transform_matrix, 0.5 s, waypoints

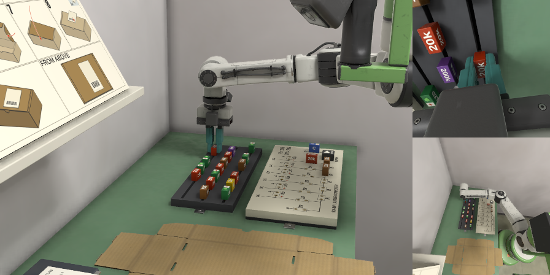R 815 -416 15, 0 0 -100, 100 1 0, 16. Base. Camera 439 1061 530, 25 -92 -30, -96 -26 0
matrix: -0.012 1.000 -0.001 0.815 1.000 0.012 -0.003 -0.416 -0.003 -0.001 -1.000 0.015; gripper: 0.016
base: 0.000 0.000 0.000

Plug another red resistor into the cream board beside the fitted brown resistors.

matrix: -0.003 1.000 -0.002 0.814 1.000 0.003 -0.003 -0.416 -0.003 -0.002 -1.000 0.036; gripper: 0.000
